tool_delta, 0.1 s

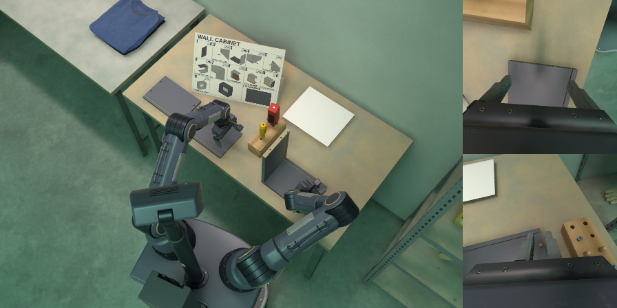R 300 1850 761, 59 66 47, 63 0 -78, 20. L -95 1851 1024, 9 100 -1, -61 5 -79, 104. Base. Camera 1924, -4 89 45, 100 4 0

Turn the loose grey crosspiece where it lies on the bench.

R500500500 L487501514495492503500
